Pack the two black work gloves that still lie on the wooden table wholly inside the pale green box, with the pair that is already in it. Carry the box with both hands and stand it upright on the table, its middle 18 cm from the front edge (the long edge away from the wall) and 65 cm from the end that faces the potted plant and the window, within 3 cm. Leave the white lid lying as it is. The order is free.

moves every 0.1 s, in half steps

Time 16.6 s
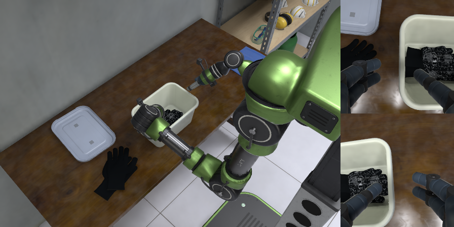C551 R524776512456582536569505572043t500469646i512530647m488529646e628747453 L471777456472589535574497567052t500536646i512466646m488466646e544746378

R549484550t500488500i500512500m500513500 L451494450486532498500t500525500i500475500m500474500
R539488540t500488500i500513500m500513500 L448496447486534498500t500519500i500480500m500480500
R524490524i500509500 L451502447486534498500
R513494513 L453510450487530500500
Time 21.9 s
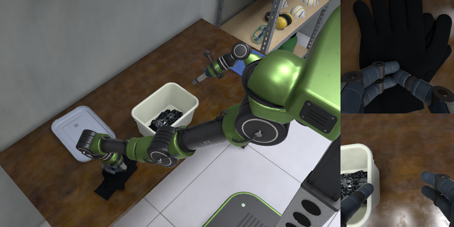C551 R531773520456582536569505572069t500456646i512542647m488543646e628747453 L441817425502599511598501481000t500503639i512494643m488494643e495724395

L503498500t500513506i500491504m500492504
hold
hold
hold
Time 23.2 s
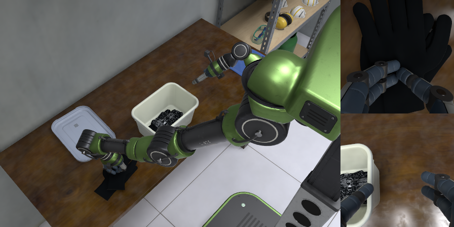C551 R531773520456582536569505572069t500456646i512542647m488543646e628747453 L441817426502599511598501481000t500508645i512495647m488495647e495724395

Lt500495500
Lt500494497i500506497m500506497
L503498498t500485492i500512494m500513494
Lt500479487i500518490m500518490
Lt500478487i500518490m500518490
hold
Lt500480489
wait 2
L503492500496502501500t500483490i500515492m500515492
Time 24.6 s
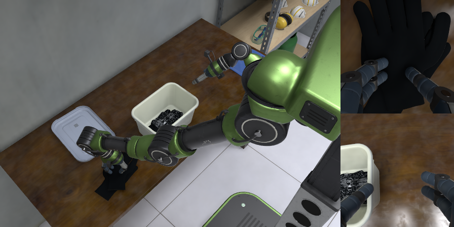C551 R531773520456582536569505572069t500456646i512542647m488543646e628747453 L441816425501600506598500480049t500532651i512466653m488466653e496724396

Lt500539494i500468495m500468495
Li500483496m500483496
L503498498498500501500i500491497m500491497
hold
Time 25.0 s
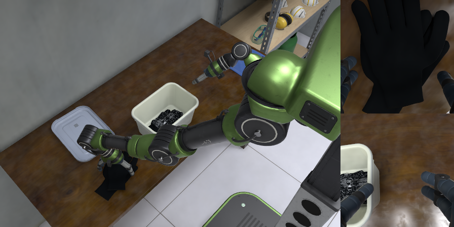C551 R531773520456582536569505572069t500456646i512542647m488543646e628747453 L441815425501600504598500479121t500570646i512432648m488432648e497724396

hold
hold
L503500500
L503506500
L503512500
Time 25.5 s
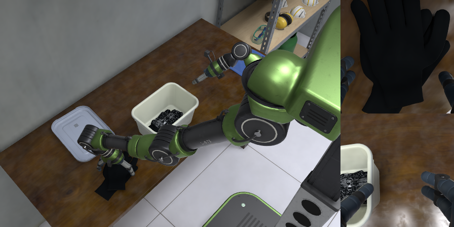C551 R531773520456582536569505572069t500456646i512542647m488543646e628747453 L441816425500600503598500479124t500571645i512430647m488430647e497724396

L504514499502500499500
L502510499
L502500499
L503496498500500500500
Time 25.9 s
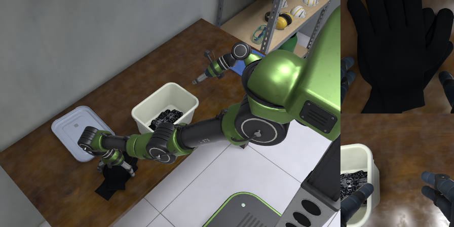C551 R531773520456582536569505572069t500456646i512542647m488543646e628747453 L441818425501600504598500479124t500571645i512430647m488430647e495722397

L504496499
L504500499
hold
hold
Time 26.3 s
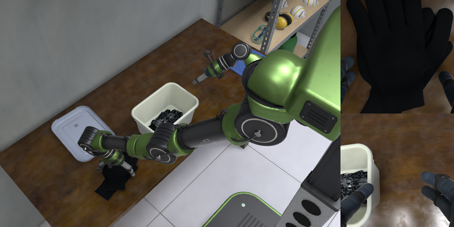C551 R531773520456582536569505572069t500456646i512542647m488543646e628747453 L441818425501600504598500479124t500571645i512430647m488430647e495723397

hold
hold
L502498499
L502500499
hold
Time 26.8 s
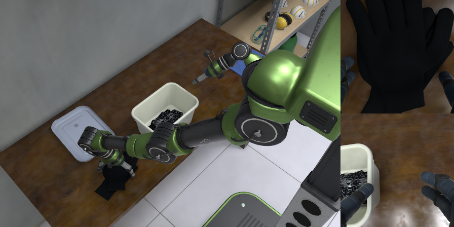C551 R531773520456582536569505572069t500456646i512542647m488543646e628747453 L441818425501600504598500479124t500571645i512430647m488430647e494722397

hold
L503500500
L503500500
L504500499
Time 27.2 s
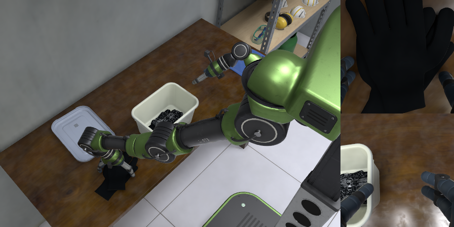C551 R531773520456582536569505572069t500456646i512542647m488543646e628747453 L441819425501600504598500479124t500571645i512430647m488430647e494722397

hold
L503500498
hold
L502498499
hold
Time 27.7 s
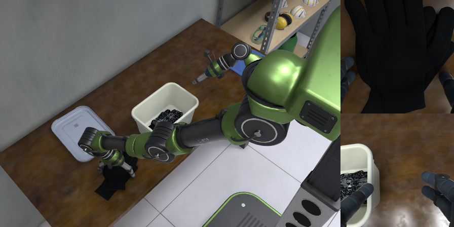C551 R531773520456582536569505572069t500456646i512542647m488543646e628747453 L441819425501600504598500479124t500571645i512430647m488430647e494722397

hold
L503498500
L503500500
hold
hold
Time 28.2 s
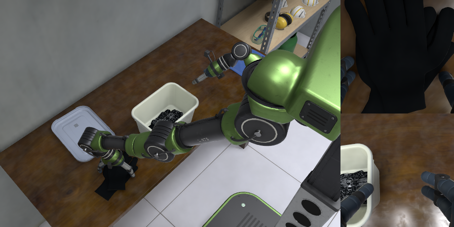C551 R531773520456582536569505572069t500456646i512542647m488543646e628747453 L441819425501600504598500479124t500571645i512430647m488430647e493721397

L504500499
hold
L504500499
L502500499
L502500499
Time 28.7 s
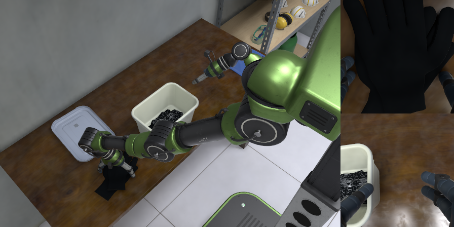C551 R531773520456582536569505572069t500456646i512542647m488543646e628747453 L441820425501600504598500479124t500571645i512430647m488430647e493721398

hold
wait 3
L504500499
Lt500491500i500508500m500508500
Lt500488500i500512500m500512500
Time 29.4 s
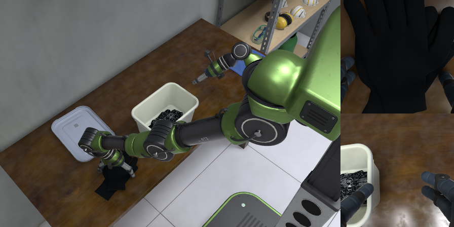C551 R531773520456582536569505572069t500456646i512542647m488543646e628747453 L441820425501600504598500479121t500569645i512432647m488430646e493720398

Lt500488500i500512500m500513500
Lt500488500i500512500m500513501
L506502498t500488500i500512500m500514501
Lt500488500i500512500m500514501
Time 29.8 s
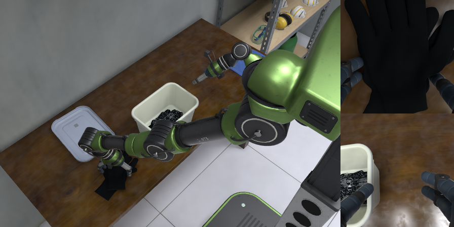C551 R531773520456582536569505572069t500456646i512542647m488543646e628747453 L441820425500600504598501479093t500554645i512446646m488441646e493720398

Lt500488500i500512500m500514501
L508500497t500488500i500513500m500514501
Lt500488500i500513500m500514500
Lt500488500i500512500m500513500
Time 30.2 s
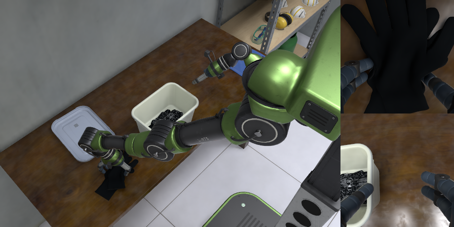C551 R531773520456582536569505572069t500456646i512542647m488543646e628747453 L441819425500600504598501479068t500541645i512460646m488451646e493720398

Lt500488500i500512500m500513500
Lt500488500i500512500m500513501
Lt500488500i500512500m500512501
L503500498t500488500i500512500m500512500
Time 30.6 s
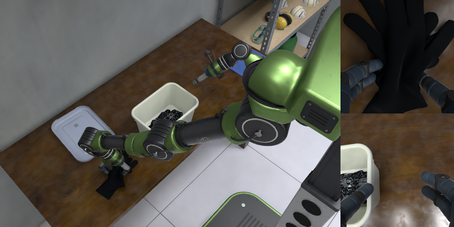C551 R531773520456582536569505572069t500456646i512542647m488543646e628747453 L441819425501600503598500479044t500529646i512473647m488462647e492720398

Lt500488500i500512500m500512500
Lt500494500i500505500m500512500
Lt500494500i500506500m500512500
Lt500494499m500512500
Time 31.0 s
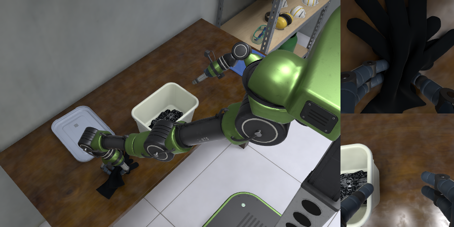C551 R531773520456582536569505572069t500456646i512542647m488543646e628747453 L441819425501600503598500479027t500521646i512480647m488473647e493720398

Lt500494498i500505498m500502499
Lt500485495i500512496m500507497
Lt500478491i500517493m500512495
L504500499t500479491i500518494m500514496
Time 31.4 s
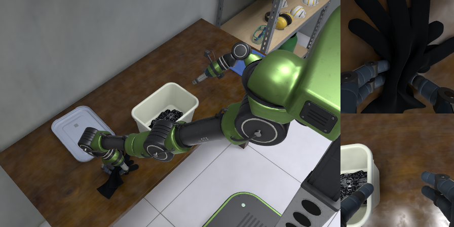C551 R531773520456582536569505572069t500456646i512542647m488543646e628747453 L441819425501600503598500479017t500515645i512483646m488480645e493720398

L504500499t500480491i500518493m500513496
hold
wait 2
L504502499
hold
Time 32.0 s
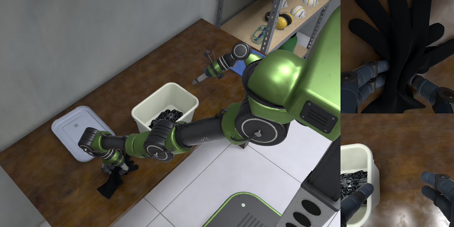C551 R531773520456582536569505572069t500456646i512542647m488543646e628747453 L441819425501600504598500479015t500515644i512483646m488482645e493720398

hold
hold
hold
L502494499501500504500
L504488499505500509500
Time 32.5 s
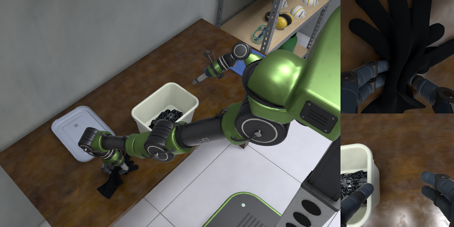C551 R531774520456582536569505572069t500456646i512542647m488543646e628747453 L441819425500600504598501479015t500515644i512483646m488482645e493721397

L506478498510498520500
L509466498515498526500
L512454499519494531500
L510442500521492534500
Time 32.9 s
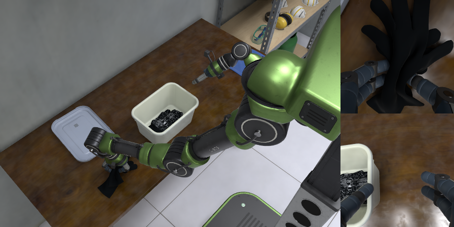C551 R531773520456582536569505572069t500456646i512542647m488543646e628747453 L442814425486598512597516482015t500514644i512483647m488481646e508733391

L510432500524488534500
L510422503527486532500i500519493
L511412504529482528500m500513495
L512404506530478525500
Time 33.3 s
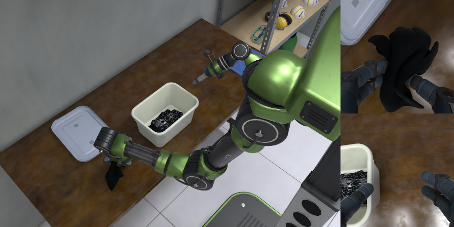C551 R531773520456582536569505572069t500456646i512542647m488543646e628747453 L443802426468592524594534494014t500512643i512481648m488480646e523741384

L515396509532476521500m500514495
L514392512532474518500
L519388518531472514500
L522390526527470509500
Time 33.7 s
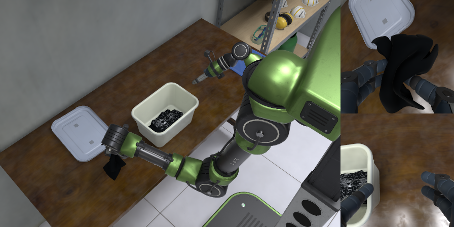C551 R531773520456582536569505572069t500456646i512542647m488543646e628747453 L445784428455583533589542514013t500511643i512481648m488480646e533744379

L530392535525470503500
L536394543523470500500
L543402552519472498500
L550412560515474496500
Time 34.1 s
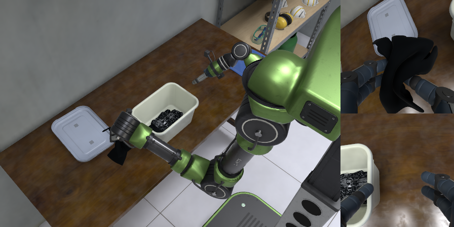C551 R531773520456582536569505572069t500456646i512542647m488543646e628747453 L449769434450579535586540531013t500511643i512481648m488480646e538745379

L558426571508478494500
L566440581504484492500
L571456591500490487500
L577470599498496484500
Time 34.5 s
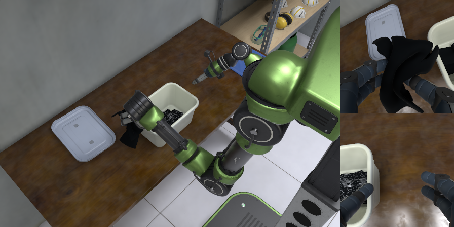C551 R531773520456582536569505572069t500456646i512542647m488543646e628747453 L460759449451581531584535541013t500511643i512481648m488480646e538745381

L581480604496500482500
L582488606495500481500
L582494606494500479500
L582498606492500476500
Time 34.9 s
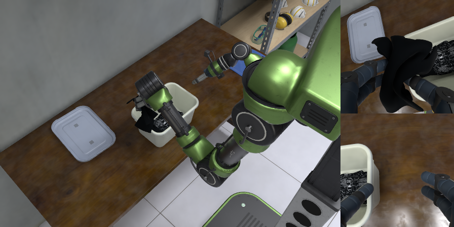C551 R531773520456582536569505572069t500456646i512542647m488543646e628747453 L473757466459587528587528540013t500511643i512481648m488480646e536744388

L582506606489500476500i500521492
L580512603486500475500
L573518593487500477500
L562520579488500479500
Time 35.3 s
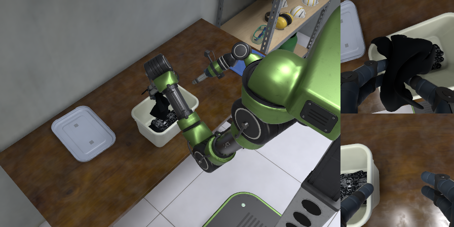C551 R531774520456582536569505572069t500456646i512542647m488543646e628747453 L486759482471593521590519538013t500512643i512482648m488481646e533741399

L547520557492500483500
L532516538
L519508521
L509504508500500497500
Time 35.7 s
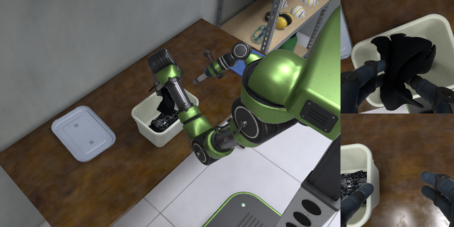C551 R531773520456582536569505572069t500456646i512542647m488543646e628747453 L491762489476595518591516538013t500512643i512482648m488481646e532739405

L504500502
hold
L502498499502500499500
hold
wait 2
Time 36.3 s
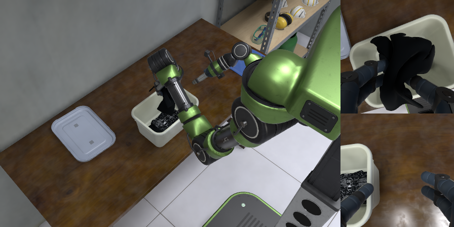C551 R531773520456582536569505572069t500456646i512542647m488543646e628747453 L491762489477596519592515538013t500512643i512482648m488481646e532738405

L500516497
L500536497
L500570497
L500598497
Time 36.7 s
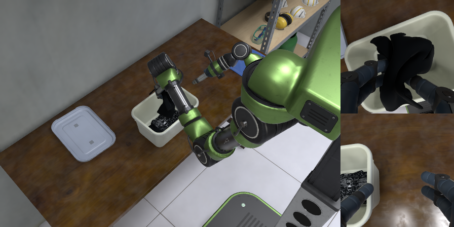C551 R531773520456582536569505572069t500456646i512542647m488543646e628747453 L491769489477596518592515538013t500512643i512482648m488481646e533739404

L500622497
L500632497
L500628497
L500616497
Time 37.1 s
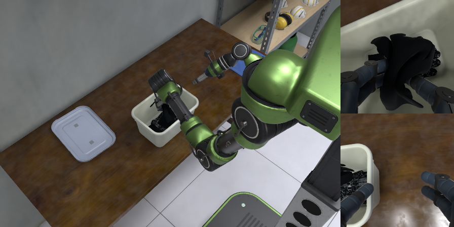C551 R531773520456582536569505572069t500456646i512542647m488543646e628747453 L491790489477596518592515537013t500512643i512482648m488481646e535741400

L500598497
L502580496
L500556497
L502536499
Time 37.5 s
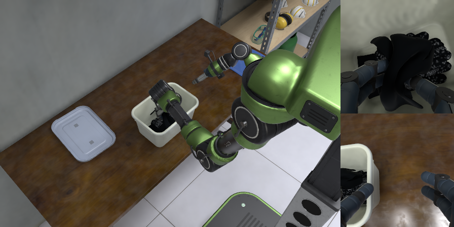C551 R531773520456582536569505572069t500456646i512542647m488543646e628747453 L491802489477596518592515538013t500512643i512482648m488481646e535741400

L502522499t500493496i500511495m500507497
L500512500t500510501i500495499m500494500
Lt500522502i500484499m500485501
Lt500523502i500482500m500484501
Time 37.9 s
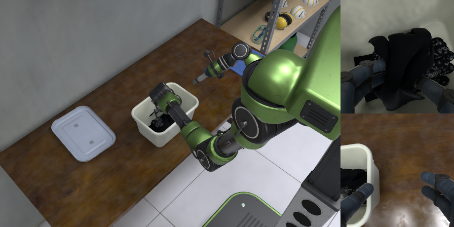C551 R531773520456582536569505572069t500456646i512542647m488543646e628747453 L491805489477596519592515538037t500527645i512473647m488472646e535741400

Lt500519500i500485499m500488500
Lt500507500i500494500m500495500
Lt500501500i500499500m500499500
Lt500498500
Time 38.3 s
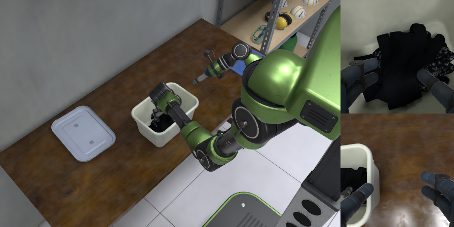C551 R531773520456582536569505572069t500456646i512542647m488543646e628747453 L491805489477596519591514538056t500538645i512464647m488465647e535741400

Lt500498500
L502496499
L502484499
L502468499
L500442497
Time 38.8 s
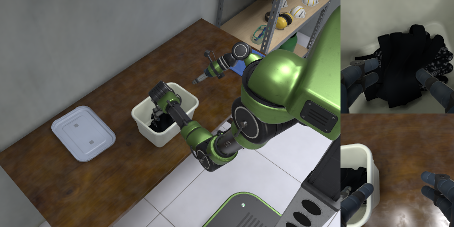C551 R531773520456582536569505572069t500456646i512542647m488543646e628747453 L491804489477596519591514538055t500536645i512465647m488465647e535741400

L502420496t500506500i500494500m500494500
L507398492t500514500i500486500m500486500
L515388486t500522500i500478500m500478500
L529390472t500526500i500474500m500474500
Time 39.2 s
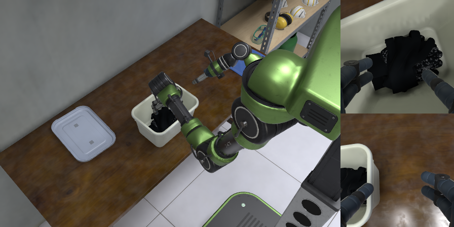C551 R531773520456582536569505572069t500456646i512542647m488543646e628747453 L491791489477595519591514538072t500545646i512456647m488456647e535741399

L545400457t500524500i500477500m500477500
L566414438t500515500
L579430428t500509499i500491499m500490499
L581444424
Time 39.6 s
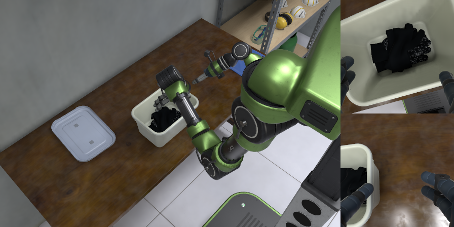C551 R531774520456582536569505572069t500456646i512542647m488543646e628747453 L500774480477595519591515538126t500573646i512429647m488429647e540744393

L572456433t500502500
L555470450i500499500
L536480465
hold
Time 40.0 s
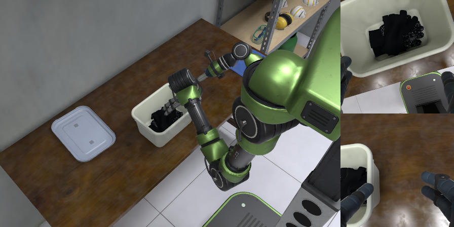C551 R531773520456582536569505572069t500456646i512542647m488543646e628747453 L510768471477595519591515538126t500575646i512426646m488426646e546746385

hold
L505498496
hold
hold
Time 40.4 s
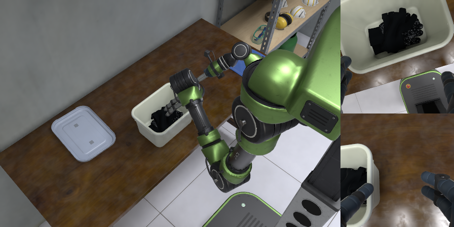C551 R531773520456582536569505572069t500456646i512542647m488543646e628747453 L511767470477596519591514538126t500575646i512426647m488426646e546746384

hold
hold
hold
hold
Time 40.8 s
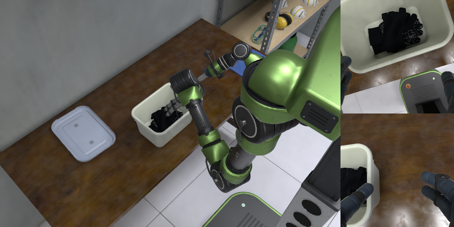C551 R531773520456582536569505572069t500456646i512542647m488543646e628747453 L511767470477596519591514538126t500575646i512426647m488426646e546746384

hold
hold
hold
hold
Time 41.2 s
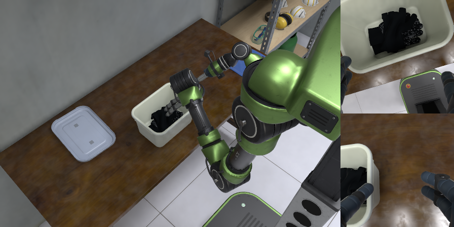C551 R531773520456582536569505572069t500456646i512542647m488543646e628747453 L511767470477596519591514538126t500575646i512426647m488426646e546746384

done
